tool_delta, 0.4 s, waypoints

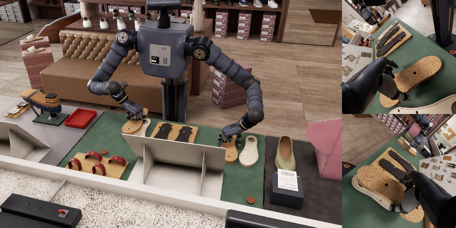R -194 896 1307, 1 100 0, 96 -1 -28, 43, tips 15 6 124, 15 85 125, 7 45 63, -10 41 56, -22 41 51. L 282 947 1178, -1 100 1, 96 1 -27, 59, tips 15 4 124, 15 -98 126, 6 -44 74, -10 -40 66, -21 -39 60. Camera 988, -1 55 84, 100 1 0

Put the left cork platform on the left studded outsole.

R496604501500500500484t502531496i503470495m500500500r500502499l500500500 L500500500500500500501t500501500m500500500l500500500
